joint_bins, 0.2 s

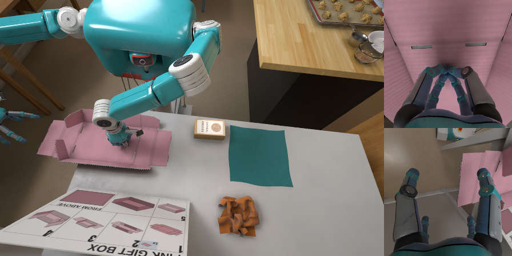R joints 59 83 -48 89 114 -84 -29, 478 -404 813, -2 40 -92, 67 68 29, 126, tips 0 -72 123, 73 0 123, 0 73 123, -73 0 123. L joints 116 22 -104 84 -65 63 121, 456 -14 775, 1 0 -100, 71 71 1, 3, tips 0 8 123, 8 0 123, 0 -8 123, -8 0 123. Torso joints 274. Base. Camera 726 267 1488, -47 -1 -88, -12 99 5

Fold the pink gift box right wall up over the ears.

116 125 130 120 137 135 114 255 128 128 128 128 128 128 128 128 128 128 128 128 128 128 128 128 128 128 128 12 128 128 128 128 128 128 128 128 128 128 128 128 128 128 128 128
